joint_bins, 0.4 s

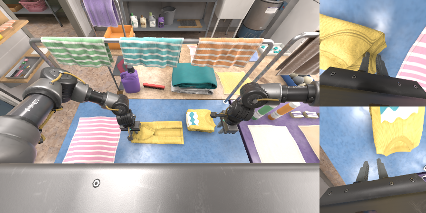R joints 80 52 -116 120 -63 -22 65, 370 -341 981, 0 -1 -100, 100 -1 0, 24. L joints 72 20 -126 100 -49 -23 -14, 393 166 874, 0 -3 -100, 1 100 -3, 19. Torso joints 945. Base. Head 0 58. Camera 118 0 1626, 53 0 -85, 0 -100 0

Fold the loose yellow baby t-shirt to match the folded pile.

128 128 128 128 128 128 128 56 128 128 128 129 128 128 128 33 128 128 128 128 128 128
